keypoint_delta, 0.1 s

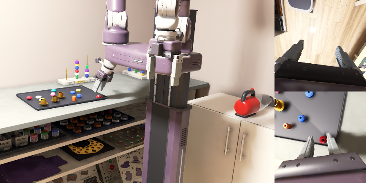R -195 470 1735, -38 89 23, 53 1 85, 39. L 93 226 997, 0 100 0, 69 0 -73, 94. Base. Camera 534, 1 26 96, 100 -5 0

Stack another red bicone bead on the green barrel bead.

R501509502 L500500500 B500500500
